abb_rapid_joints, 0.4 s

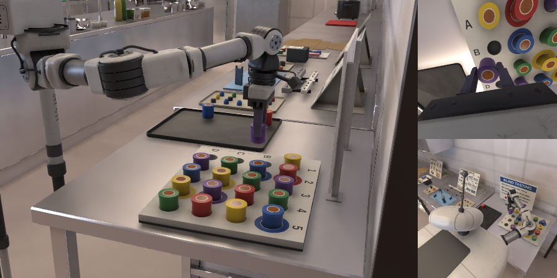R joints 33 96 -83 88 -84 98 -126, 787 110 105, -1 0 -100, 2 -100 0, 42. Torso joints 640. Base. Camera 1018 -999 487, -29 89 -34, 95 32 2
MoveAbsJ [32.8,95.6,-83.0,87.7,-83.9,97.6,-125.7], vmax, fine, tool0;
g_MoveTo 41.5;
Set_torso [639.7];
Set_base [0.0,0.0,0.0];

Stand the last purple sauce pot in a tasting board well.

MoveAbsJ [33.7,93.9,-85.0,84.1,-86.3,95.8,-130.6], vmax, fine, tool0;
g_MoveTo 31.7;
Set_base [-0.2,0.1,0.0];
